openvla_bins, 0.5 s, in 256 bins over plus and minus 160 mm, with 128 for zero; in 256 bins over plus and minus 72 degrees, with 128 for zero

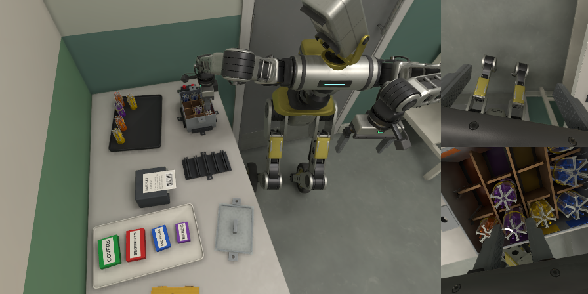R -58 -188 1165, -1 58 82, -16 -81 57, 31. L 403 3 783, -1 58 82, -100 0 -1, 110. Base. Camera 934, 1 -58 -81

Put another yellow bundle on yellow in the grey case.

128 117 113 128 128 128 106 128 128 128 128 128 128 255 128 128 128
